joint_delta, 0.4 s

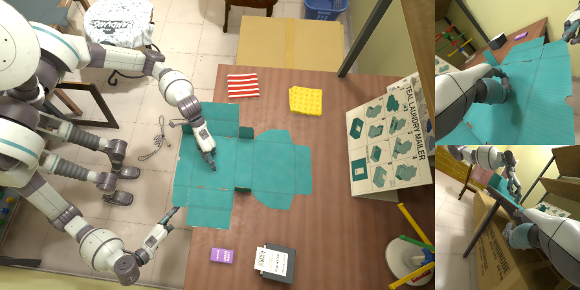R joints 29 13 28 108 76 -91 -67, 571 -330 667, 24 38 -89, 48 75 45, 0, tips 44 96 117, 36 172 125, 8 50 80. L joints 70 34 -47 111 47 -66 8, 708 8 764, 7 -10 -99, -68 72 -12, 0, tips 44 -96 117, 40 -136 150, 8 -50 80. Torso joints 352. Base. Camera 849 -447 1881, -8 41 -91, 99 12 -3

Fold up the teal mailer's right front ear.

R509550441601460496643500t501500501i500500500m500500500 L509493489488498477501500t500500500i500504502m500500500 T499 B500500500
